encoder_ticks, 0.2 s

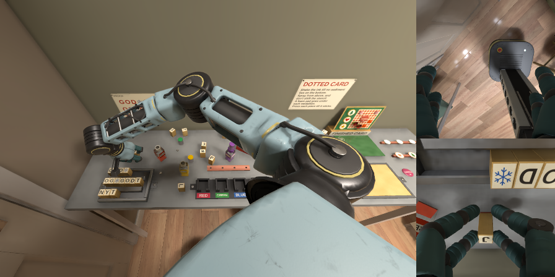R joints 88 12 -113 70 73 -73 20, 580 -100 51, 27 -26 -93, 70 71 0, 12, tips 19 -14 131, 19 14 131, -19 15 131, -19 -16 132. L joints 149 82 -119 142 119 -102 151, 282 259 297, 0 0 -100, 0 -100 0, 112, tips 19 66 131, 19 -66 131, -19 -66 131, -19 66 131. Torso joints 704. Base. Head -46 50. Camera 107 -54 600, 45 -46 -77, -71 -70 0
3046,2179,765,2841,2884,1213,2270,12,19,-14,131,19,14,131,-19,15,131,-19,-16,132,3744,2978,699,3660,3398,885,3767,112,19,66,131,19,-66,131,-19,-66,131,-19,66,131,704,0,0,2048,1530,2617

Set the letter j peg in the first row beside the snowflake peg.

3045,2179,765,2841,2883,1214,2271,12,19,-14,131,19,14,132,-19,5,127,-19,-4,127,3744,2978,699,3660,3398,885,3767,112,19,66,131,19,-66,131,-19,-66,131,-19,66,131,704,0,0,2048,1531,2617
